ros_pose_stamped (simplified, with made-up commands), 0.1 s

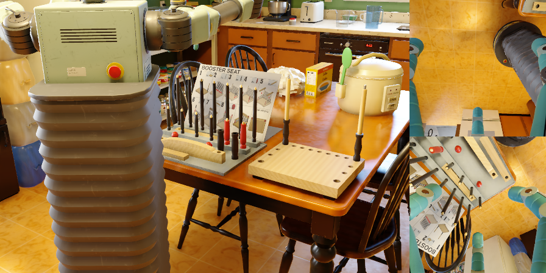R 434 -200 424, 0 0 -100, 18 98 0, 94, tips 0 -60 147, 45 26 147, -46 26 147. L 511 255 464, 0 0 -100, 0 -100 0, 142, tips 0 82 147, 71 -41 147, -71 -41 147. Base. Camera -1241 -329 712, 93 2 -36, 2 -100 -2
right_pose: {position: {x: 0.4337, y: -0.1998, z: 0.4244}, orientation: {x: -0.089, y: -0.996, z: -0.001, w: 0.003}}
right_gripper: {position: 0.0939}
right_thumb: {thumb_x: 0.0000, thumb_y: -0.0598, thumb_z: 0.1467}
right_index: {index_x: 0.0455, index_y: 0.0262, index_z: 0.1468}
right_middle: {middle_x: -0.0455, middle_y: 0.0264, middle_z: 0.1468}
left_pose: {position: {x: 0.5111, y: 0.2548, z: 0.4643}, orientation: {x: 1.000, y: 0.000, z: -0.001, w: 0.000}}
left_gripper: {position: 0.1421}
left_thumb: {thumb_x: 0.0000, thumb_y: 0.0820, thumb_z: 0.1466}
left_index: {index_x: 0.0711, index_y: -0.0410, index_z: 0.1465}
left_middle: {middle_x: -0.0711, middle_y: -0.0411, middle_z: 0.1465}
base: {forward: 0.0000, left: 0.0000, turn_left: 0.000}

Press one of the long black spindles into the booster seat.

right_pose: {position: {x: 0.4357, y: -0.2343, z: 0.4141}, orientation: {x: -0.139, y: -0.990, z: 0.000, w: 0.001}}
right_gripper: {position: 0.0752}
right_thumb: {thumb_x: 0.0000, thumb_y: -0.0518, thumb_z: 0.1467}
right_index: {index_x: 0.0355, index_y: 0.0202, index_z: 0.1468}
right_middle: {middle_x: -0.0355, middle_y: 0.0204, middle_z: 0.1468}
left_pose: {position: {x: 0.5112, y: 0.2547, z: 0.4644}, orientation: {x: 1.000, y: 0.000, z: -0.001, w: 0.000}}
